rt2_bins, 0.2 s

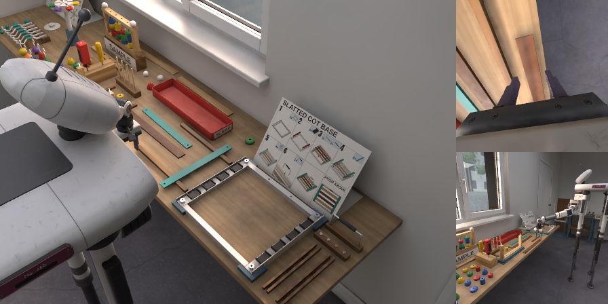R 542 560 58, 1 0 -100, -100 -1 -1, 52. Base. Camera -52 -725 1310, 48 55 -68, 75 -66 0

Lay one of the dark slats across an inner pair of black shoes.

0 128 137 126 128 128 128 134 128 128 128
